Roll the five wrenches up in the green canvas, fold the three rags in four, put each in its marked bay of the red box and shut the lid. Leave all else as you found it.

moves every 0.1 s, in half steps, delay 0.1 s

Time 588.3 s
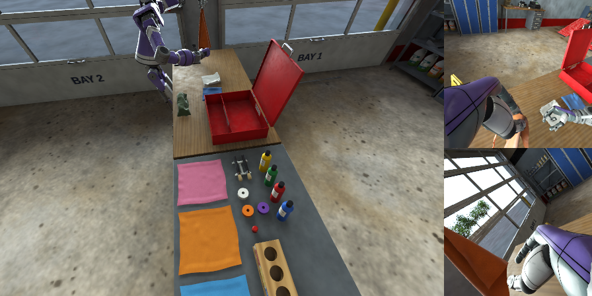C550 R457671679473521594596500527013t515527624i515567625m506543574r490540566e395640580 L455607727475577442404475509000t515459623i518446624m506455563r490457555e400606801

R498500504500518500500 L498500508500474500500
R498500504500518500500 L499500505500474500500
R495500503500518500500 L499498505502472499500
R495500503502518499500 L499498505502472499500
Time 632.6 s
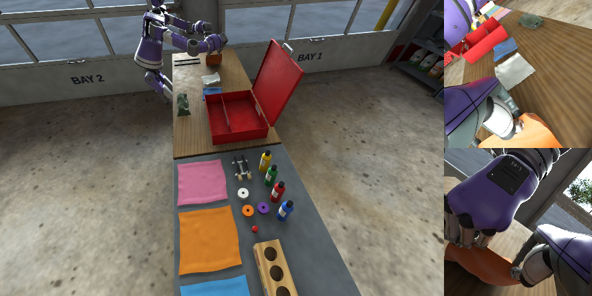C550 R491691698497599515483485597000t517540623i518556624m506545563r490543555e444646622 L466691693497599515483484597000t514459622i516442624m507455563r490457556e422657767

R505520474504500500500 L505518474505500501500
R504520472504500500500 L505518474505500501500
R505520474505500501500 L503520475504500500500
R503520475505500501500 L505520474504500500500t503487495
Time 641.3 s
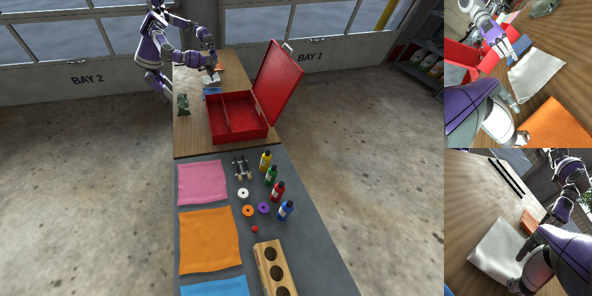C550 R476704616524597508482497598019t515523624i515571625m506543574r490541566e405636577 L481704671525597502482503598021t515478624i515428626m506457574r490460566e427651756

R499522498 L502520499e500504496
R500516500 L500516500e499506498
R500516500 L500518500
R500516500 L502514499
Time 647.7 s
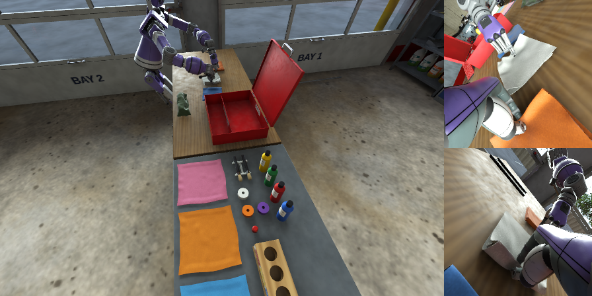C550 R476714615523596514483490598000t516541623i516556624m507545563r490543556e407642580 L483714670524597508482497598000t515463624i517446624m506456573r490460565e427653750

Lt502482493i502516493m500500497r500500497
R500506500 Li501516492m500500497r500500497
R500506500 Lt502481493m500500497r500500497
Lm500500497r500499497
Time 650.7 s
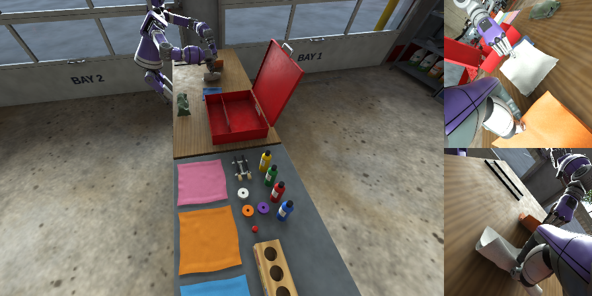C550 R476695620524597504482501598000t516540623i516556624m507545562r490544555e404633576 L481695677524597505482499598000t515462624i517446625m506455563r490457555e428646761

R501458506 L499456505
R503458505 L500458507
R503456505 L500456507
R501458506 L500458507
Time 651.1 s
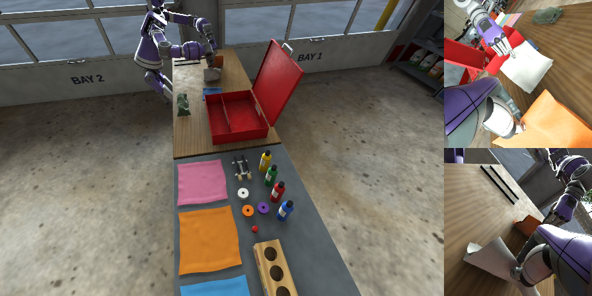C550 R477685621524597504482501598000t516540623i516556624m507545562r490544555e403631576 L481685678524597505482499598000t515462624i517446625m506455563r490457555e429640763

R500458504 L499458505
R502458503 L499458505
R502458503 L499458505
R500470504 L499470505
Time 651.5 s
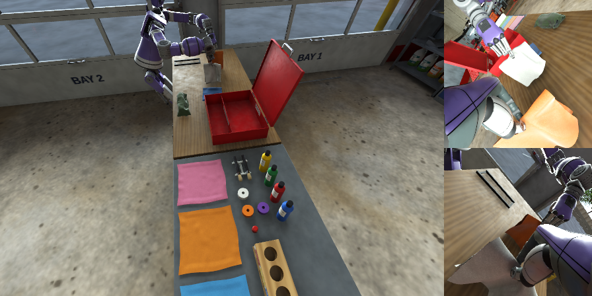C550 R477676622524597504482501598000t516540623i516556624m507545562r490544555e404629576 L481676680524597505482499598000t515462624i517446625m506455563r490457555e430635764

R499490503
hold
hold
hold
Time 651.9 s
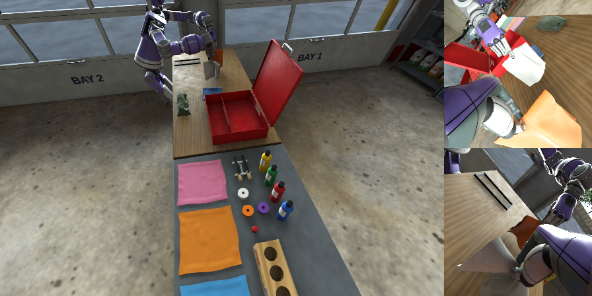C550 R477672623524597504482501598000t516540623i516556624m507545562r490544555e404629576 L480672680524597505482499598000t515462624i517446625m506455563r490457555e430634765

R509484515 L500484512
R518468529 L501468525498500501500
R521462534 L501464529e496478524
R523462535e533500515 L501464529e495476522
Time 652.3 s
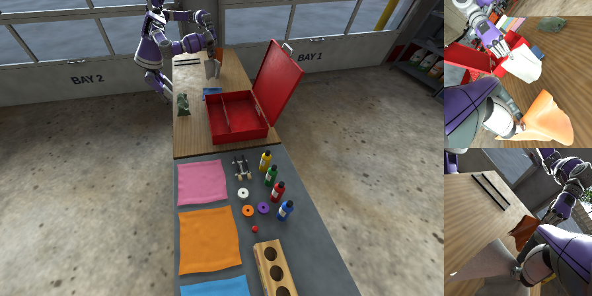C550 R479669626524597504482500598000t516540623i516556624m507545562r490544555e407630577 L481668683524597505482499598000t515462624i517446625m506455563r490457555e429632767

R522464533 L500464528
R520462533 L500462528
R520464533 L501464529
R521462534502502499500 L501464529
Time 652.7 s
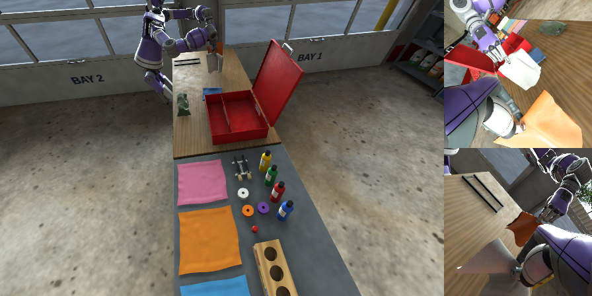C550 R483661632524597504482501598000t516540623i516556624m507545562r490544555e414630581 L481661688524597505482500598000t515462624i517446625m506455563r490457555e428628772

R521464534 L501464529
R521464534 L500464528
R522464533 L500464528
R520464533 L502464527
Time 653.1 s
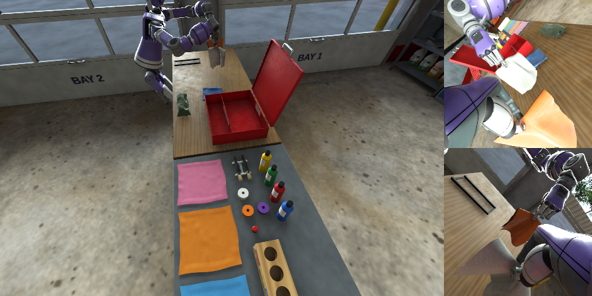C550 R488652641524597504483500599000t516540623i516556624m507545562r490544555e422629587 L481653696524597505482500598000t515462624i517446625m506455563r490457555e427624776

R511478519 L500480516
R503494505 L500494504
hold
hold
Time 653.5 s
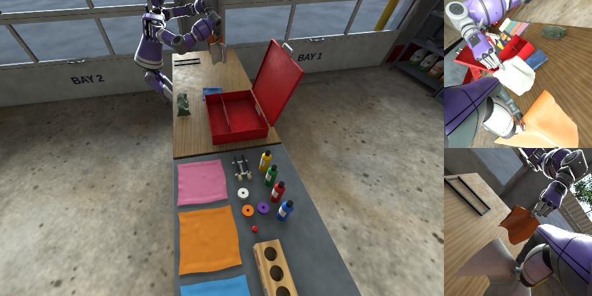C550 R491647645524597504483500599000t516540623i516556624m507545562r490544555e427628591 L481648699524597504482500598000t515462624i517446625m506455563r490457555e426622777

hold
B500499500
B500497500
B500495500
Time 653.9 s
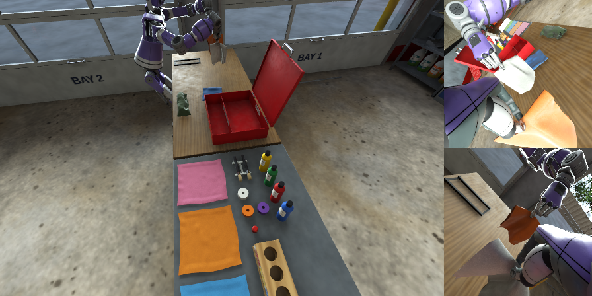C550 R491647645525597504483500599000t516540623i516556624m507545562r490544555e426628590 L481648699524597505482500598000t515462624i517446625m506455563r490457555e426622777

B500493500
B500491500
B500490500
B500488500
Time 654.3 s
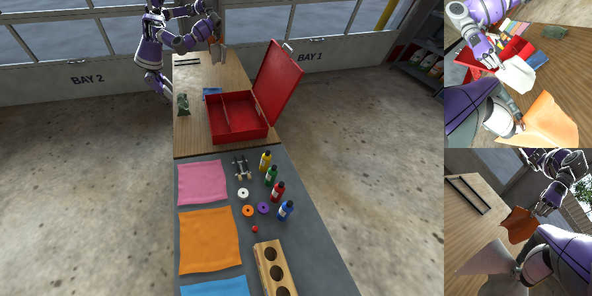C550 R491647642525597504483500599000t516540623i516556624m507545562r490544555e427628587 L482648696524597505482500598000t515462624i517446625m506455563r490457555e426622774

B500486500
B500484500
B500482500
L500500500499500498500 B500480500
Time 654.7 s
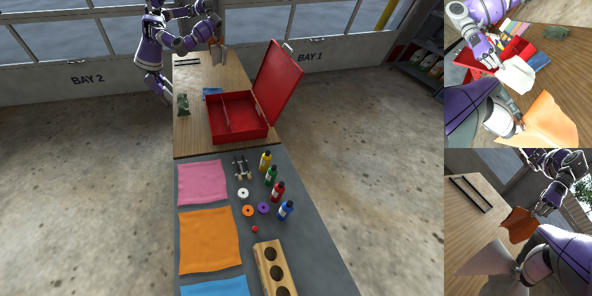C550 R492647636525597504483500599000t516540623i516556624m507545562r490544555e428628581 L483648690524597505482500598000t515462624i517446625m506455563r490457555e428622768

B500478500
B500477500
B500475500
B500474500
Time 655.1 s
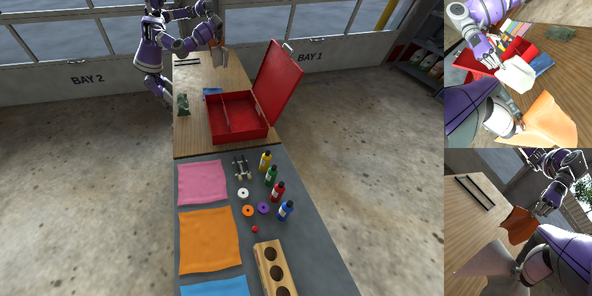C550 R494647627525597504483500599000t516540623i516556624m507545562r490544555e430628572 L484648681525597504482500598000t514462624i517446625m506455563r490457555e429623759

L499500498 B500473500
B500472500
B500470500
B500468500
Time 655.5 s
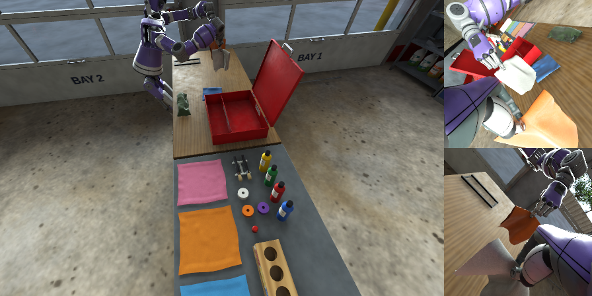C550 R496647615525597504483500599000t516540623i516556624m507545562r490544555e432628560 L486648669525597504482500598000t514462624i517446625m506455563r490457555e431623748

B500467500
B500466500
B500465500
B500464500
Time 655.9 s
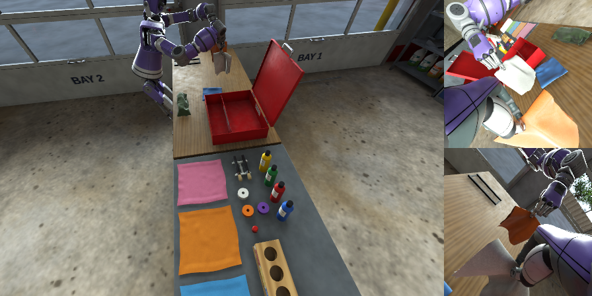C550 R499647601525597504483500599000t516540623i516556624m507545562r490544555e435628546 L489648655525597504482500598000t514462624i517446625m506455563r490457555e434623733

B500463500
B500462500
B500461500
B500461500
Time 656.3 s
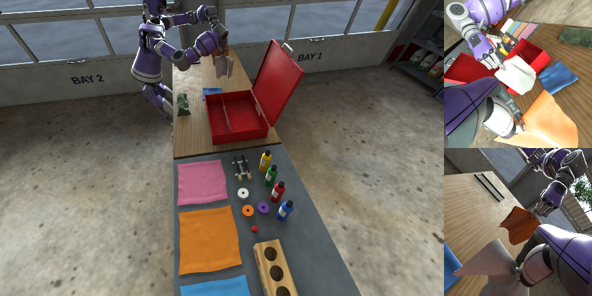C550 R502647585525597504483500599000t516540623i516556624m507545562r490544555e437628530 L492648639525597504482500598000t514462624i517446625m506455563r490457555e437623717

B500462500
B500461500
B500460500
B500460500
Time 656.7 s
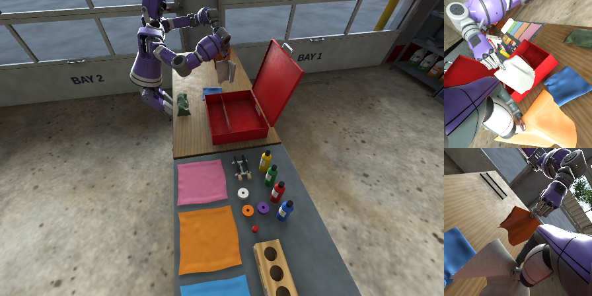C550 R504647570525597504483500599000t516540623i516556624m507545562r490544555e441628513 L495648624525597504482500598000t514462624i517446625m506455563r490457555e440623700

B500460500
B500459500
B500460500
B500460500
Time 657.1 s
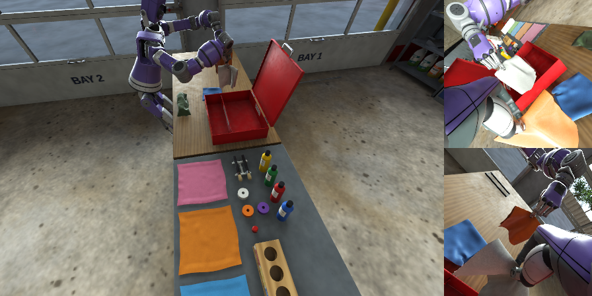C550 R508647550525597504483500599000t516540623i516556624m507545562r490544555e444628496 L498648604525597504482500598000t514462624i517446625m506455563r490457555e443623683

B500460500
B500460500
B500462500
B500462500
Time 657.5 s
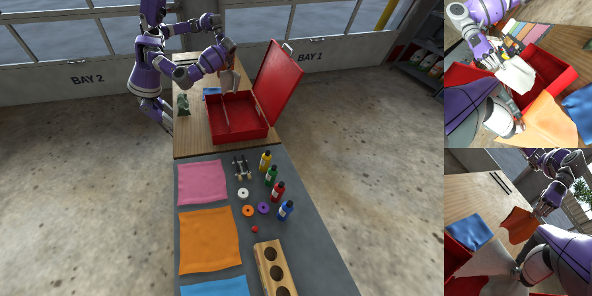C550 R511647533525597504483500599000t516540623i516556624m507545562r490544555e447628478 L502648587525597504482500598000t514462624i517446625m506455563r490457555e446623665

B500462500
B500463500
B500464500
B500466500
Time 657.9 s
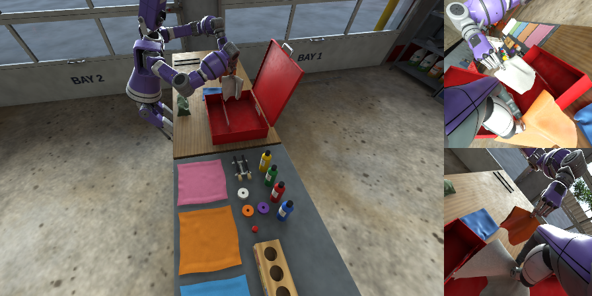C550 R514647516525597504483500599000t516540623i516556624m507545562r490544555e450628462 L505648570525597504482500598000t514462624i517446625m506455563r490457555e449623649

B500466500
B500467500
B500468500
B500470500
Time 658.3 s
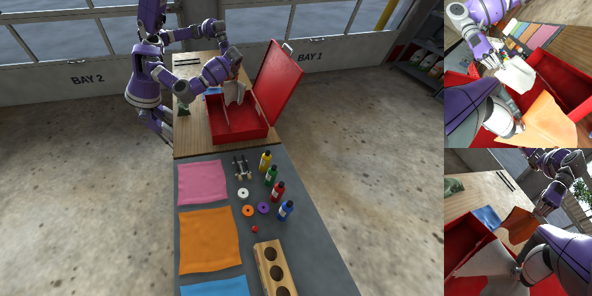C550 R517647501525597504483500599000t516540623i516556624m507545562r490544555e453628447 L507648556525597504482500598000t514462624i517446625m506455563r490457555e452623634

B500472500
B500473500
B500474500
B500475500
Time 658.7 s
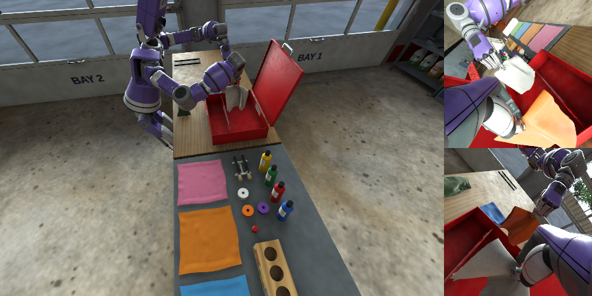C550 R519647489525597504483500599000t516540623i516556624m507545562r490544555e455628434 L510648543525597504482500598000t514462624i517446625m506455563r490457555e454623621

B500477500
B500478500
B500480500
B500482500
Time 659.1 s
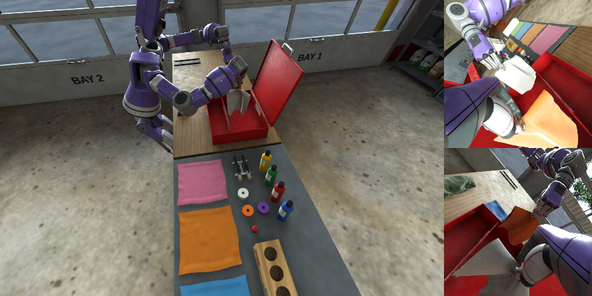C550 R521647478525597504483500599000t516540623i516556624m507545562r490544555e457628424 L512648533525597504482500598000t514462624i517446625m506455563r490457555e456623611

B500484500
B500486500
B500488500
B500489500
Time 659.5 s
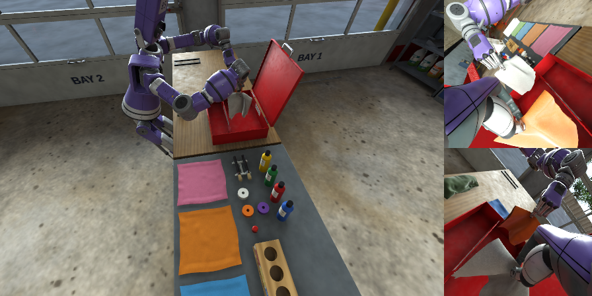C550 R523647471525597504483500599000t516540623i516556624m507545562r490544555e458628417 L513648525525597504482500598000t514462624i517446625m506455563r490457555e458623604

B500491500
B500493500
B500495500
hold
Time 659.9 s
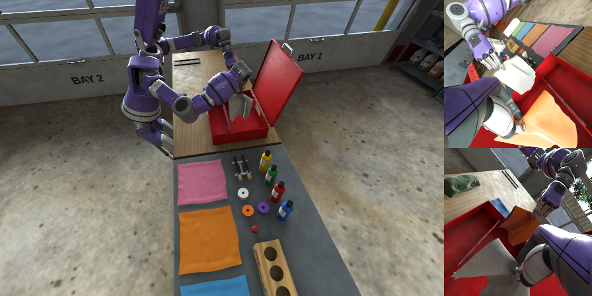C550 R523648467525597504483500599000t516540623i516556624m507545562r490544555e459628413 L514648521525597504482500598000t514462624i517446625m506455563r490457555e458623600

hold
hold
hold
R519516496 L503500505
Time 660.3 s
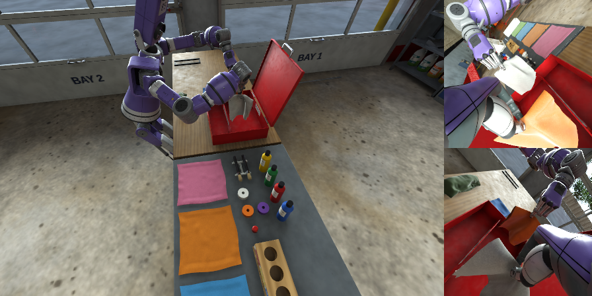C550 R523647467525597504483500599000t516540623i516556624m507545562r490544555e459628412 L514648521525597504482500598000t514462624i517446625m506455563r490457555e458623599

R540532492 L504500511
R547540493 L507500515
R545538494t500506498i501493498 L508500516
R544538492t500508497i501491497 L507500515
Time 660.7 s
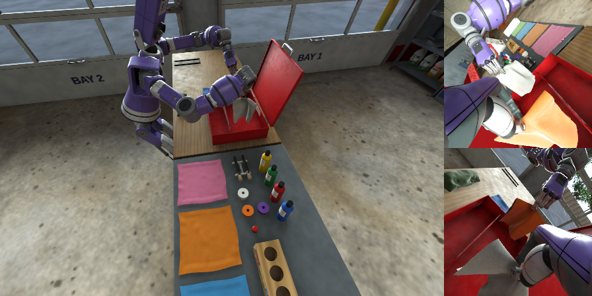C550 R530653466524597505483500599000t516540623i516556624m507545562r490544555e463630416 L515648523525597504482500598000t514462624i517446625m506455563r490457555e458623600

R541538491499498498500t501510496i502489496 L506498513
R525538492497498499500t500509497i501492497 L504498511
R510538494497500499500t500507498i501494498 L503500510
R501536495496502498500t500506498i501495498 L502500508
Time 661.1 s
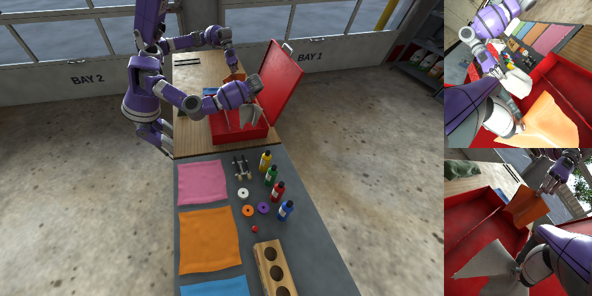C550 R539662464524597504482500598000t516540623i516556624m507545562r490544555e467633421 L516648526525597504482500598000t514462624i517446625m506455563r490457555e457623601

R500538493 L502500508
R500536493497500499500 L502500508
R500538493496500500500 L502500508
R501538495496500498500 L502498508
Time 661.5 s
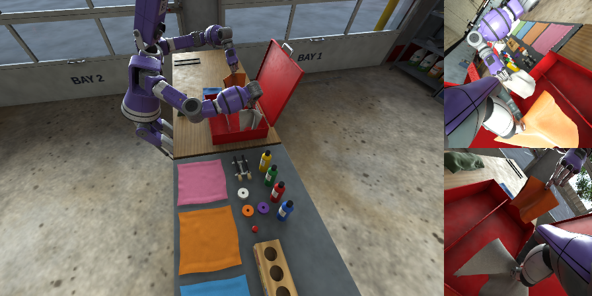C550 R539670462525597502482502598000t516541623i516556624m507545562r490544555e466636421 L516648528525597504482500598000t514462624i517446625m506455563r490457555e457623602

R500536496496500498500 L501498509
R499528503496500500500e499502498 L502500511
R498522513496500500500 L502500511
R497516518496500498500 L503500512
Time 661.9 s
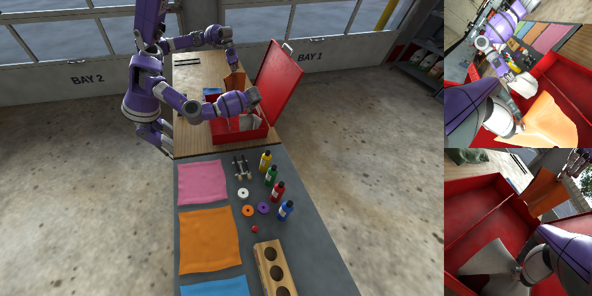C550 R539678462525597499482506598000t516541623i516556624m507545562r490544555e465638420 L517648530525597504482500598000t514462624i517446625m506455563r490457555e456624603

R497514518496500498500 L503500512
R497516518496500500500 L502502511
R497518518496500500500 L503500510
R496518521 L504500511
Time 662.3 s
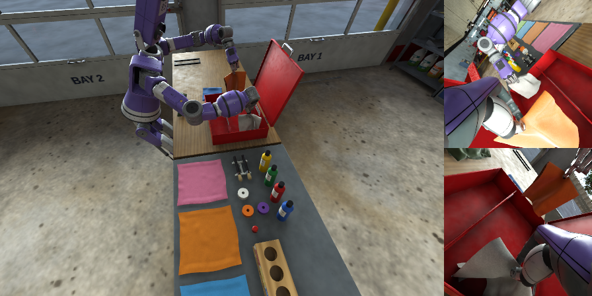C550 R538681466526596496482509598000t516541623i516556624m507545562r490544555e466639421 L517648532525597504482500598000t514462624i517446625m506455563r490457555e456624604

R495518526497500499500 L503500512
R496516528495500499500 L502500511
R495516526 L502500511
R495518526496500500500 L503500512
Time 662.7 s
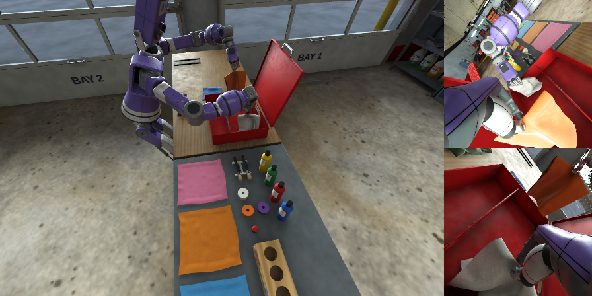C550 R538685471527596493482512598000t516541623i516556624m507545562r490544555e466641422 L518648535525597504482500598000t514462624i517446625m506455563r490457555e455624605

R495518526496500500500 L502500511
R495520526495500499500 L503498510
R497522525495500499500 L502498508
R497522525495500499500 L502500508
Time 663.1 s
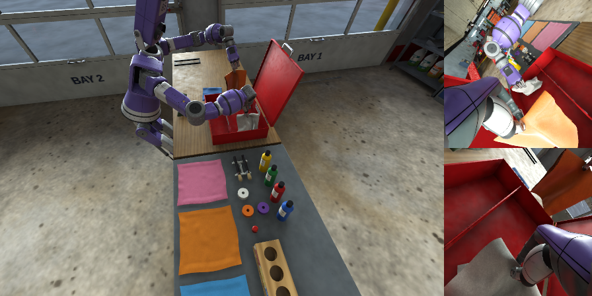C550 R536689476527596489483516597000t516541623i516556624m507545562r490544555e467643424 L518648537525597504482500598000t514462624i517446625m506455563r490457555e455624606

R497522525495500499500 L502500508
R495524526493500497500 L502500508
R495522526495500499500 L501500509
R494524525493500500500 L502500511
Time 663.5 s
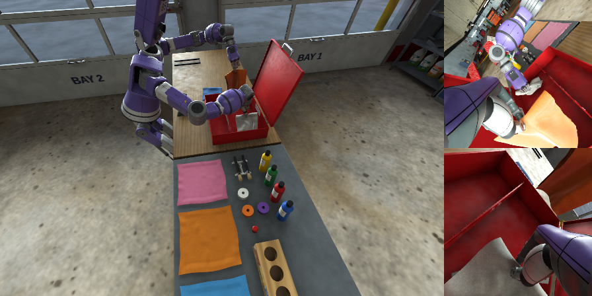C550 R536694482528595485483521596000t516541623i516556624m507545562r490544555e468645427 L519647539525597504482500598000t514462624i517446625m506455563r490457555e454625607

R496524524493500500500 L503500510
R497524525495500499500 L503502510
R497524525495500499500 L502500511
R496524524495500499500 L502500511
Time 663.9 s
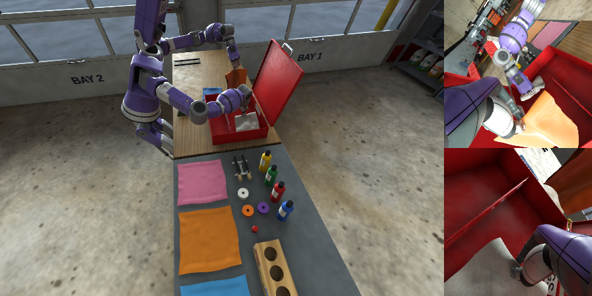C550 R535700487529594480483525595000t516541623i516556624m507545562r490544555e470647431 L520648541525597504482500598000t514462624i517446625m506455563r490457555e454625608

R495524526495500499500 L502500511
R495524526495500499500 L502500511
R496524524495500499500e509502518 L502500511
R496520521495500499500 L502500511
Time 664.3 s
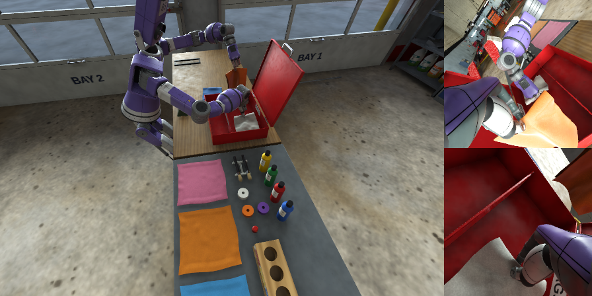C550 R534705493529592476483530594000t516541623i516556624m507545562r490544555e471649435 L520648543525597504482500598000t514462624i517446625m506455563r490457555e453625609

R498512515 L504500511
R497512514497500499500 L504500511
R498510513497500499500 L502500511
R498510513497500499500 L503500512
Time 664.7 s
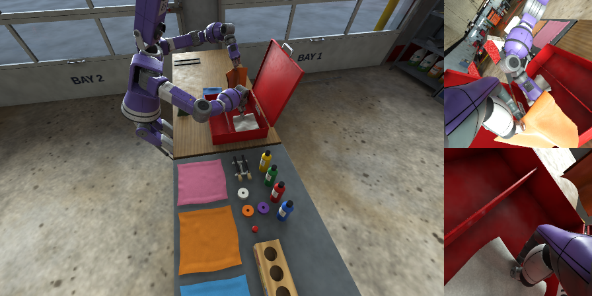C550 R533708497530591473484533593000t516541623i516556624m507545562r490544555e473650438 L521648546524597504482500598000t514462624i517446625m506455563r490457555e452625609

R498510513 L502500511
R498506508 L501498506
hold
hold
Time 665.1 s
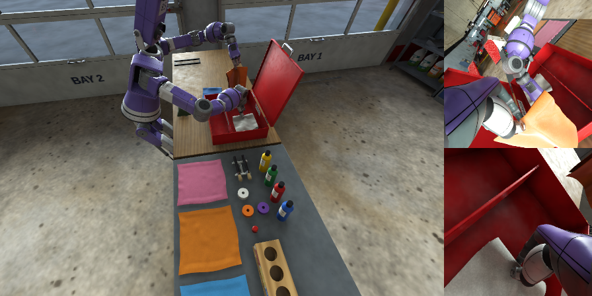C550 R532710499530591472484534593000t516541623i516556624m507545562r490544555e473650440 L521648548525597504482500598000t514462624i517446625m506455563r490457555e452625610

hold
hold
Rt500504499i501495499
Rt500503499i501497499m499500501r500499501
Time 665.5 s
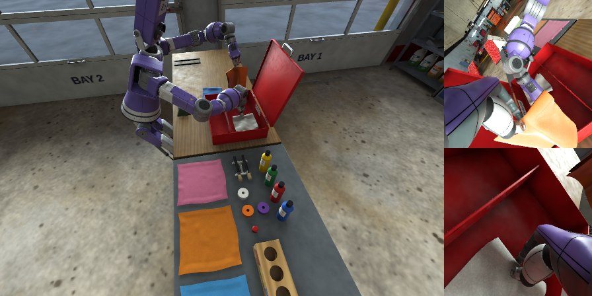C550 R532710499530591472484534593000t516541623i516556624m507545562r490544555e473650440 L521648548525597504482500598000t514462624i517446625m506455563r490457555e452625610

Rt500501499i500497499m499500502r500499502
Rt499497500i499501500m500498504r500498505
Rt499493501i499504501m500499508r500497507
Rt499493501i499505501m500499505r500500506
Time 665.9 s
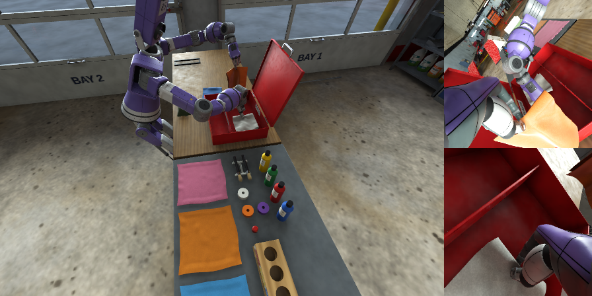C550 R532710499530591472484534593000t516540623i516556624m506545564r490543557e473650440 L521648548525597504482500598000t514462624i517446625m506455563r490457555e452625610

Rm500500503r500499505
Ri500501500m500500502
Rt500496500i499504500r500499502
Rm500500502
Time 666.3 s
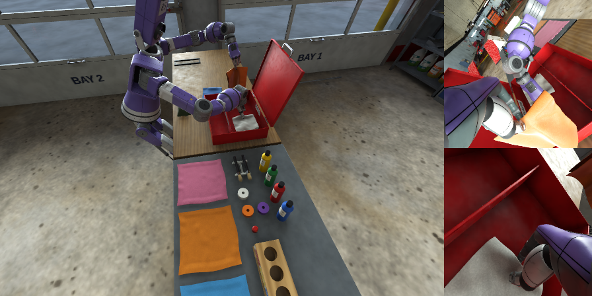C550 R532710499530591472484534593004t515533624i515561625m507543570r490540565e473650440 L521648548525597504482500598000t514462624i517446625m506455563r490457555e452625610

Rm500500502
Ri500501500m500500502
Rt500496500i500504500
hold
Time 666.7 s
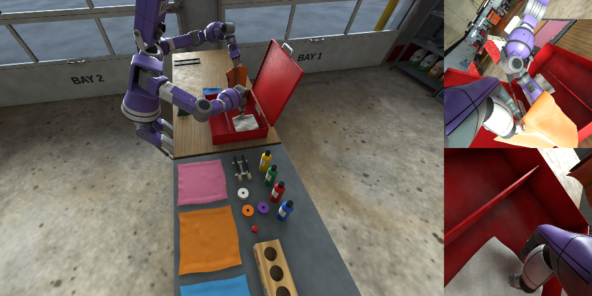C550 R532710499530591472484534593010t515529624i515564625m507543573r490540566e473650440 L521648548525597504482500598000t514462624i517446625m506455563r490457555e452625610

hold
Ri500501500
R500498504t501498500i500502500
R498496508t501499501i500501500
R497494511t501498501i500502500
